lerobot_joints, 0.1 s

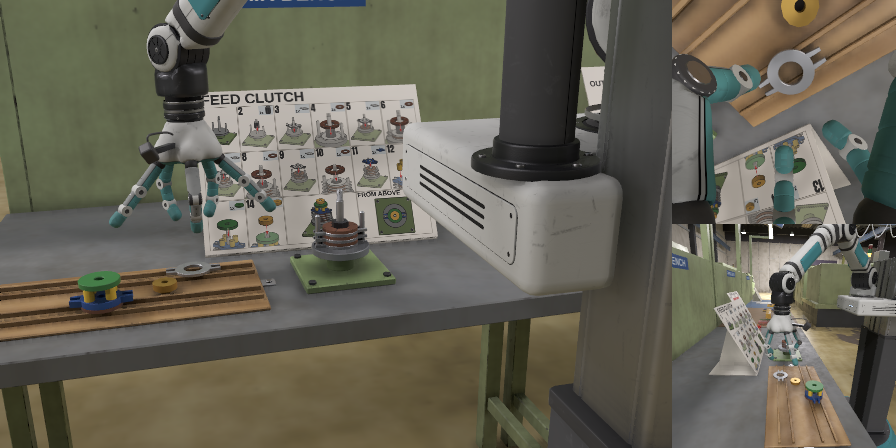R joints -42 53 77 0 51 39, 532 433 105, -1 -1 -100, 100 6 -1, 69, tips 0 -42 147, 113 -37 129, 25 35 147, -25 35 147, -112 -37 129. Torso joints 755. Base. Camera -495 430 406, 93 -20 -30, -22 -98 -1
{"j1.pos": -42.5, "j2.pos": 52.5, "j3.pos": 77.1, "j4.pos": -0.2, "j5.pos": 51.0, "j6.pos": 39.0, "grip.pos": 44, "thumb_x.pos": 0.0, "thumb_y.pos": -42.1, "thumb_z.pos": 146.9, "index_x.pos": 113.2, "index_y.pos": -37.0, "index_z.pos": 128.8, "middle_x.pos": 25.4, "middle_y.pos": 34.7, "middle_z.pos": 147.1, "ring_x.pos": -25.0, "ring_y.pos": 34.6, "ring_z.pos": 146.8, "little_x.pos": -112.4, "little_y.pos": -36.7, "little_z.pos": 129.2, "t1.pos": 755.0, "forward.pos": 0.0, "left.pos": 0.0, "turn_left.pos": 0.0}

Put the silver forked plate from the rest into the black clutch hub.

{"j1.pos": -42.8, "j2.pos": 57.2, "j3.pos": 75.1, "j4.pos": 0.0, "j5.pos": 47.7, "j6.pos": 40.8, "grip.pos": 44, "thumb_x.pos": 0.0, "thumb_y.pos": -42.2, "thumb_z.pos": 146.9, "index_x.pos": 113.0, "index_y.pos": -36.5, "index_z.pos": 129.0, "middle_x.pos": 25.5, "middle_y.pos": 34.7, "middle_z.pos": 147.0, "ring_x.pos": -25.0, "ring_y.pos": 34.7, "ring_z.pos": 146.8, "little_x.pos": -112.5, "little_y.pos": -36.2, "little_z.pos": 129.7, "t1.pos": 755.1, "forward.pos": 0.0, "left.pos": 0.0, "turn_left.pos": 0.0}
